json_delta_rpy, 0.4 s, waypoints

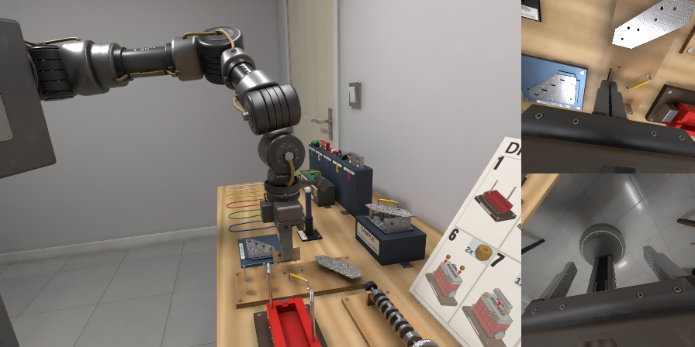R 356 -155 297, 0 0 -100, 0 -100 0, 110. L 580 261 38, 0 0 -100, 44 -90 0, 2. Base. Camera 721 -258 358, -32 91 -27, 95 31 -8

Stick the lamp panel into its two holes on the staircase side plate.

{"right": {"position": {"x": -1.1, "y": 0.3, "z": 0.6}}, "left": {"position": {"x": -54.8, "y": 32.6, "z": 0.0}, "rotation": {"roll": -0.1, "pitch": 0.1, "yaw": 0.1}, "grip": 0.00}, "base": {"forward": -0.1, "left": 0.0, "turn_left": 0.0}}
